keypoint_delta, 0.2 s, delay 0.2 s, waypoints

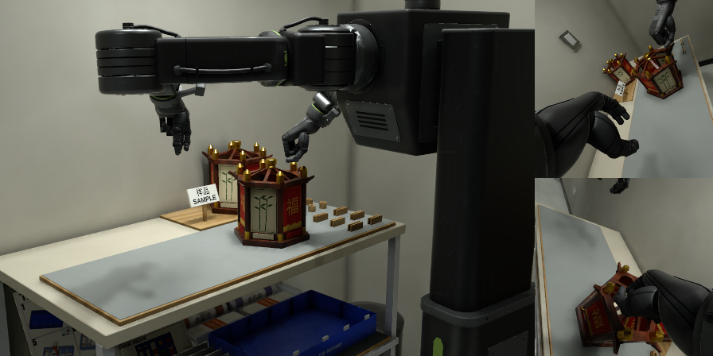R 66 296 1470, 0 100 0, -99 0 16, 0, tips 29 54 85, 17 35 53, 4 34 54, -8 32 50, -19 32 46. L -183 222 1292, 1 100 0, -9 0 -100, 34, tips 13 -16 104, 20 -63 106, 5 -63 105, -8 -34 56, -18 -33 50. Base. Camera 507, 0 22 98, 100 0 0

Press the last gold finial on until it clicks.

R534516533500500500500500500t500501501i500500500m500500500r500500500l500500500 L501500501499499495500500504t500500500i499500500m500500500r500499500l500500500 B500500500
